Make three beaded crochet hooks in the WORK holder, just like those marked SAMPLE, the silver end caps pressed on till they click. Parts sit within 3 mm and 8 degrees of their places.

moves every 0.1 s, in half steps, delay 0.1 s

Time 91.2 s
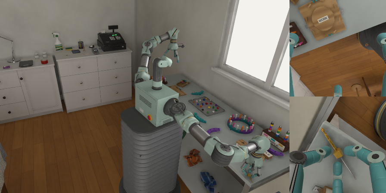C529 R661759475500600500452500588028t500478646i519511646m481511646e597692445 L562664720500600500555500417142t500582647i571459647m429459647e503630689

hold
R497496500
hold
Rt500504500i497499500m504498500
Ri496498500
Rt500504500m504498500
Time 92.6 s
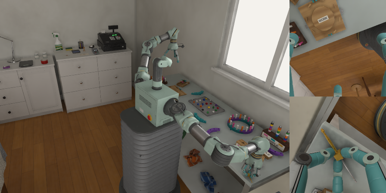C529 R661760474500600500452500588013t500486646i513507646m487507647e597692445 L562664720500600500555500417142t500582647i571459647m429459647e503630689

Rt500503499i496497498
hold
hold
R497478500
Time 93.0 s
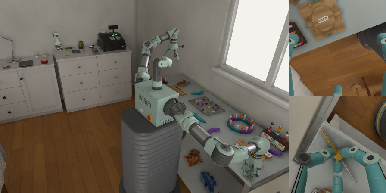C529 R661760474500600500452500588014t500485646i513507646m487507646e597692445 L562664720500600500555500417142t500582647i571459647m429459647e503630689

R497456500
R497422500
R498398503
R500390510500496500500
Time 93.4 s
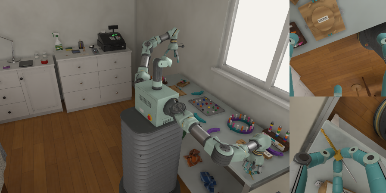C529 R661749474500600500452500588014t500485646i513507646m487507646e596691445 L562664720500600500555500417142t500582647i571459647m429459647e503630689

R503402520499488502500
R503434520499476502500
R502466514499464502500
R500486510499456502500
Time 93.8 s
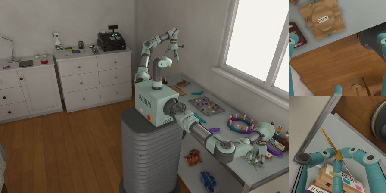C529 R661736477500600500444500583014t500485646i513507646m487507646e599688446 L562664720500600500555500417142t500582647i571459647m429459647e503630689

R500492507502454501500
R500492507502454501500
R500492507502454501500
R498494509499452502500
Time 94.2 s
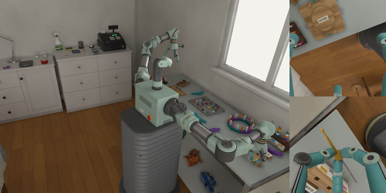C529 R662735479499600500421499561014t500485646i513507646m487507646e600686447 L562664720500600500555500417142t500582647i571459647m429459647e503630689

R500494510499452502500
R500494510500454500500
R500494510500454500500
R500492510500454500500
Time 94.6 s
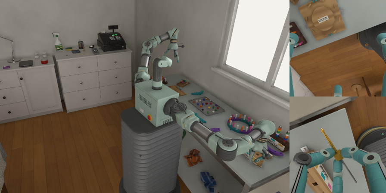C529 R662735480498600500408499539014t500485646i513507646m487507646e602685447 L562664720500600500555500417142t500582647i571459647m429459647e503630689

R500494510500454500500
R500494510502454501500
R500494510502454501500
R502494511499454502500
